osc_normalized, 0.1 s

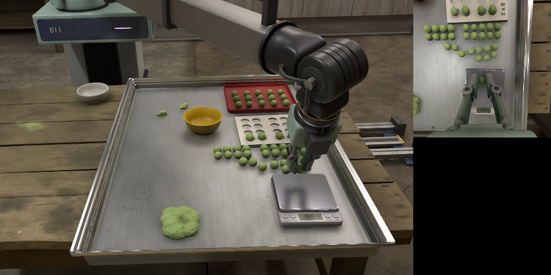R 786 528 65, -36 -1 -93, -2 100 0, 15. Camera 1375 340 494, -85 3 -53, 4 100 -2

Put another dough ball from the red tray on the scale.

[0.017, 0.000, -0.031, 0.000, 0.001, 0.013, 0.70]
